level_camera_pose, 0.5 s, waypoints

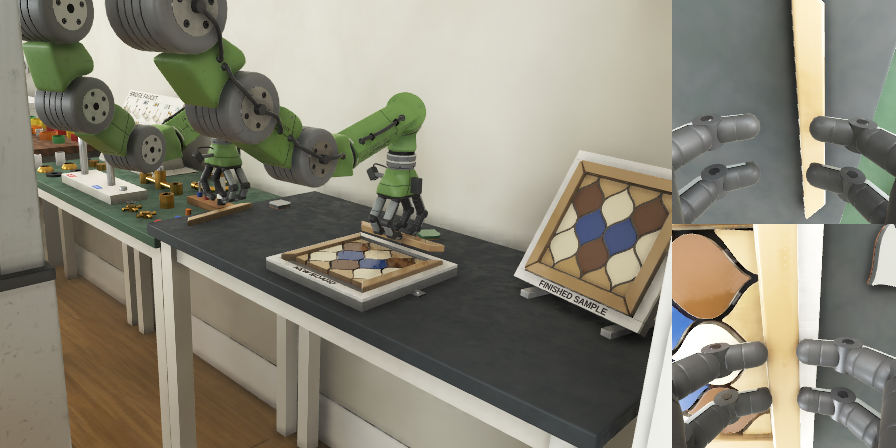R 139 410 1280, 0 100 0, 73 0 68, 17, tips 18 -17 129, 18 16 129, -18 16 130, -18 -16 130. L -268 418 1561, 0 100 -1, -74 1 67, 30, tips 18 23 130, 18 -23 131, -18 -24 131, -18 24 131. Base. Camera 463, 1 29 96, 100 -3 0
R535602570500600500573500568017t500500500i500500500m500500500r500500500 L433605640500600499426501567030t500500500i500500500m500500500r500500500 B500500500

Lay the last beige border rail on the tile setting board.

R535602570500600500573500568002t500508495i500486492m500485492r500515492 L429606645500600500419500558031t500500501
